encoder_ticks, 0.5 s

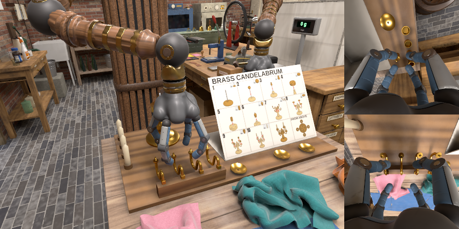R joints 24 66 -93 73 65 -78 8, 771 -74 138, 6 0 -100, 71 70 4, 87, tips 0 -54 178, 54 0 179, 0 53 179, -54 0 179. L joints 83 78 -122 119 63 -70 77, 468 427 131, -1 -1 -100, -85 -53 1, 40, tips 0 30 179, 30 0 179, 0 -30 179, -30 0 179. Torso joints 562. Base. Camera 1278 -249 515, -86 27 -44, 32 95 -4
2324,2799,989,2883,2785,1158,2135,87,0,-54,178,54,0,179,0,53,179,-54,0,179,2991,2939,664,3403,2767,1257,2919,40,0,30,179,30,0,179,0,-30,179,-30,0,179,562,0,0,2048

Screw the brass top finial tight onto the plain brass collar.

2325,2799,988,2885,2785,1158,2136,88,0,-53,178,53,0,179,0,54,179,-54,0,179,2989,2930,679,3310,2797,1280,2885,40,0,30,179,30,0,179,0,-30,179,-29,0,179,562,0,0,2048
